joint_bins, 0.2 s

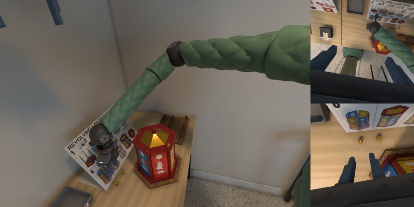R joints 88 36 -116 98 83 -63 52, 763 -151 135, -1 0 -100, 22 -98 0, 31. L joints 121 20 -94 89 -62 97 -110, 738 -65 746, 0 0 -100, 0 -100 0, 110. Torso joints 870. Base. Camera 350 162 710, 39 -79 -48, -92 -39 -9

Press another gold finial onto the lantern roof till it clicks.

116 121 127 114 123 136 123 71 128 128 128 128 128 128 128 255 128 128 128 128
